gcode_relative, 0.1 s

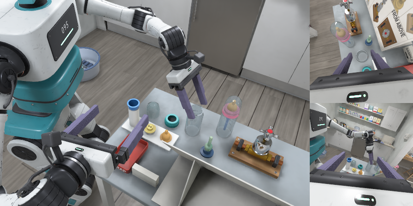R 380 -276 301, 25 95 -18, 96 -22 15, 128. L 591 -55 131, 42 -23 -88, -48 -87 0, 74. Base. Camera 513 -672 773, -8 69 -72, 99 14 2

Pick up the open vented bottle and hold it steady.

T2 G91 G1 X-0.4 Y-0.2 Z-8.2
